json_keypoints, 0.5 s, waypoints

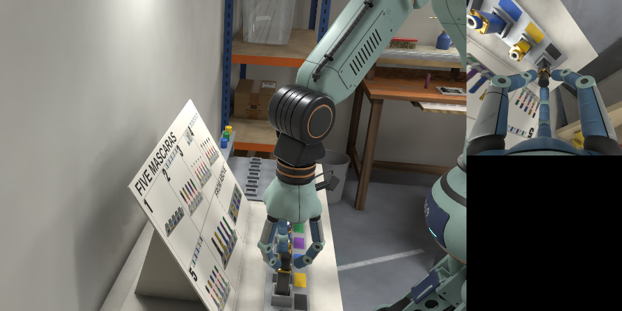R 407 340 99, 0 -1 -100, -25 97 -1, 27, tips 0 -22 147, 19 11 147, -18 11 147. Base. Camera 430 977 559, 10 -91 -41, -99 -13 4
{"arm": {"points": [406.5, 340.3, 218.8, 412.4, 316.7, 98.9, 400.8, 362.5, 98.6], "thumb": [0.0, -21.7, 146.5], "index": [18.6, 11.1, 146.6], "middle": [-18.5, 11.1, 146.8]}, "base": [0.0, 0.0, 0.000]}

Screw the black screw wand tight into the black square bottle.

{"arm": {"points": [406.2, 340.1, 218.4, 420.4, 327.3, 98.4, 392.7, 352.0, 98.3], "thumb": [0.0, -16.7, 146.5], "index": [14.6, 8.1, 146.7], "middle": [-14.5, 8.1, 146.8]}, "base": [-0.1, 0.0, 0.000]}
